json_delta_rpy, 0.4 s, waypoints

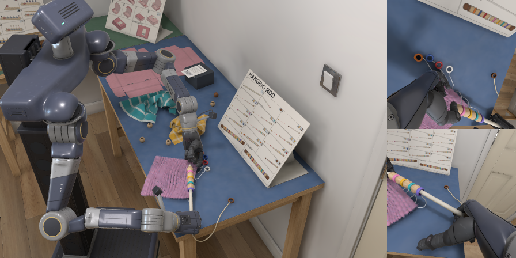R 454 -263 785, -4 43 -90, 97 24 7, 36, tips 60 -13 115, 21 42 62, 5 33 87, -10 37 59, -15 24 69. L 459 -28 840, -3 -92 -40, -26 -38 89, 20, tips 17 -22 107, 17 -71 108, 6 -44 74, -10 -40 66, -22 -39 60. Base. Camera 560 -1169 1953, -7 77 -63, 100 7 -2

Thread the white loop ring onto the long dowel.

{"right": {"position": {"x": -0.2, "y": 0.2, "z": 0.0}, "rotation": {"roll": 0.6, "pitch": -0.1, "yaw": -0.4}, "grip": 0.36, "thumb": {"thumb_x": -0.2, "thumb_y": -0.1, "thumb_z": 0.7}, "index": {"index_x": 0.0, "index_y": 0.1, "index_z": -0.4}, "middle": {"middle_x": 0.0, "middle_y": 0.0, "middle_z": 0.7}, "ring": {"ring_x": -0.7, "ring_y": 3.0, "ring_z": -1.9}, "little": {"little_x": 2.2, "little_y": 0.2, "little_z": -1.0}}, "left": {"position": {"x": 14.3, "y": 11.0, "z": -10.0}, "rotation": {"roll": 16.0, "pitch": -3.5, "yaw": -6.2}, "thumb": {"thumb_x": -0.1, "thumb_y": 0.1, "thumb_z": 0.9}, "index": {"index_x": -0.5, "index_y": 0.0, "index_z": -0.1}, "middle": {"middle_x": 0.0, "middle_y": 0.2, "middle_z": -0.4}, "little": {"little_x": 0.2, "little_y": 0.1, "little_z": 0.0}}, "base": {"forward": 0.1, "left": 0.0, "turn_left": 0.0}}
